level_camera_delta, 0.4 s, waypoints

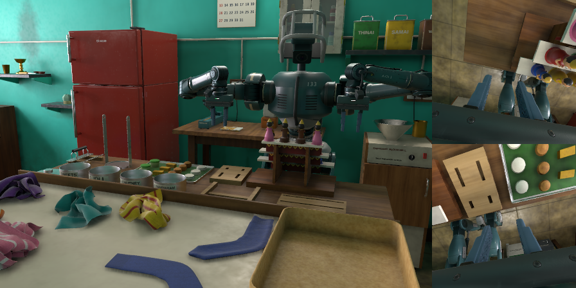R 15 263 1567, 0 100 0, -94 0 35, 42. L 505 248 1368, -1 100 -1, -94 -1 34, 42. Base. Camera 475, 0 22 98, 100 -1 0

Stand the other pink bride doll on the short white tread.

R500500500 L555515501500500499500 B500500500
